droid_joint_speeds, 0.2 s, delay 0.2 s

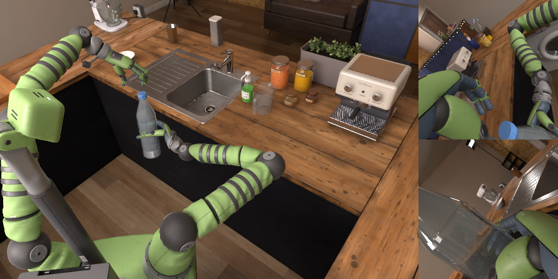R joints -118 -68 -111 127 -29 -26 28, 624 -72 190, 22 98 0, 98 -22 -1, 76, tips 14 -4 146, 22 88 144, 5 88 145. L joints -32 38 -4 52 22 78 -83, 637 -85 438, 22 -13 -97, 25 97 -7, 74, tips 15 4 144, 23 -86 144, 6 -86 144. Torso joints 504. Camera -459 -363 1110, 73 0 -69, -8 -99 -8

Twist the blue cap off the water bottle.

[0.00, -0.02, 0.00, 0.00, -0.05, -0.01, -0.03, 0.48, 0.000, 0.000, 0.000, 0.000, 0.000, 0.000, 0.000, 0.000, 0.000, 0.00, 0.00, 0.00, 0.00, 0.00, 0.00, 0.00, 0.37, 0.000, 0.000, 0.000, 0.000, 0.000, 0.000, 0.000, 0.000, 0.000, 0.000]
